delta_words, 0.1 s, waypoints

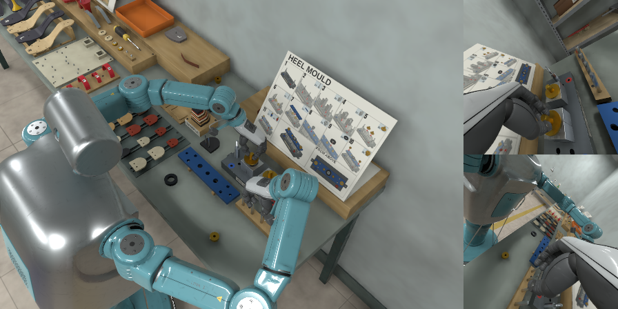R 64 954 592, 1 100 0, -66 1 75, 29, tips 15 24 124, 23 69 126, 7 69 125. L 62 1060 861, 0 100 0, -95 0 32, 7, tips 15 -32 124, 24 -56 126, 6 -53 125. Base. Camera 1176, 0 78 63, 100 1 0

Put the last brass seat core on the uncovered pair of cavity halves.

R up 1 away 1 open 1t500500500i500500500m500500500 L right 1 tipnear 1 cw 1 tipright 1 close 7t502489497i499509497m500504498 B500501500
